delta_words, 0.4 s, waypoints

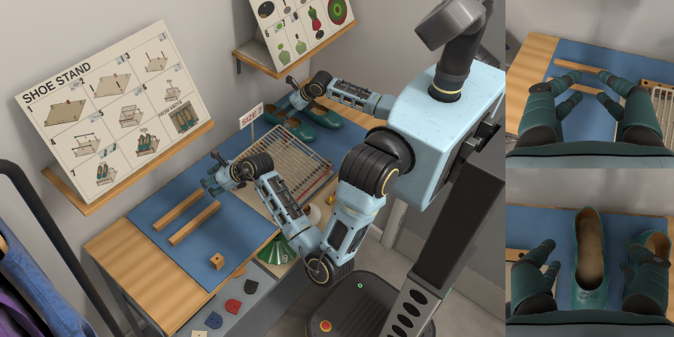R 102 1152 1306, -47 81 36, 61 0 79, 93, tips 19 -55 131, 19 55 131, -19 55 131, -19 -55 131. L -148 1042 866, -63 69 36, 50 -1 87, 21, tips 19 18 130, 19 -19 131, -19 -18 131, -19 19 131. Base. Camera 1253, -2 75 66, 100 2 0

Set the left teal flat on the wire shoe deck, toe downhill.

R right 0t500500501i500500500m500500500r500500500 L left 15 near 23 tipnear 1 ccw 2 tipright 1 open 1m500500500r500500500 B500500500
